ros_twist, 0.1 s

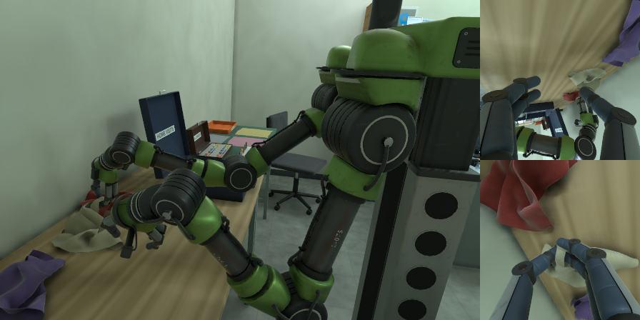R 789 -24 905, 23 -7 -97, -93 27 -24, 0, tips 0 -3 145, 12 4 147, -12 4 147. L 532 234 975, 36 -50 -79, 93 26 26, 59, tips 0 39 146, 12 -38 147, -12 -38 147. Base. Camera 209 767 1356, 16 -94 -31, -98 -18 5

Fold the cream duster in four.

right_twist: {linear: {x: -0.049, y: -0.007, z: 0.144}, angular: {x: -0.04, y: -0.17, z: 0.00}}
right_gripper: {position: 0.000}
right_thumb: {thumb_x: 0.000, thumb_y: 0.000, thumb_z: 0.000}
right_index: {index_x: 0.000, index_y: 0.000, index_z: 0.000}
right_middle: {middle_x: 0.000, middle_y: 0.000, middle_z: 0.000}
left_twist: {linear: {x: 0.000, y: 0.000, z: 0.000}, angular: {x: 0.00, y: 0.00, z: 0.00}}
left_gripper: {position: 0.060}
left_thumb: {thumb_x: 0.000, thumb_y: 0.000, thumb_z: 0.000}
left_index: {index_x: 0.000, index_y: 0.000, index_z: 0.000}
left_middle: {middle_x: 0.000, middle_y: 0.000, middle_z: 0.000}
cmd_vel: {linear: {x: 0.000, y: 0.000}, angular: {z: 0.00}}
